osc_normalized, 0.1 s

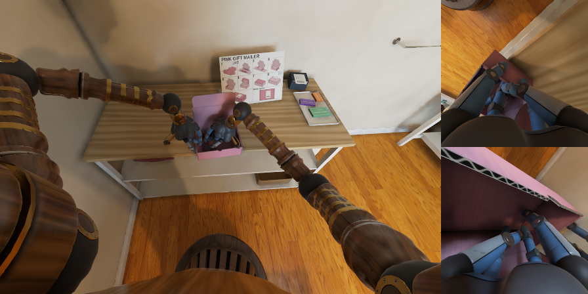R 674 136 833, -1 50 -87, -1 87 50, 0, tips 0 27 161, 32 5 189, -1 36 190, -33 4 190. L 621 233 868, 5 -17 -98, -26 95 -18, 0, tips 0 -27 160, 31 -3 189, -2 -33 189, -32 -1 188. Base. Head 8 55. Camera 109 13 1608, 57 8 -82, 14 -99 0

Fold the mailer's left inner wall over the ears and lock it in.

[-0.008, 0.028, -0.001, 0.000, 0.000, 0.000, 1.00, 0.000, 0.000, 0.000, 0.000, 0.000, 0.000, 0.000, 0.000, 0.000, 0.000, 0.000, 0.000, 0.000, -0.001, -0.003, -0.015, 0.001, 0.000, 1.00, 0.000, 0.000, 0.000, 0.000, 0.000, 0.000, 0.000, 0.000, 0.000, 0.000, 0.000, 0.000, 0.000, 0.000, 0.000, 0.000, 0.000]
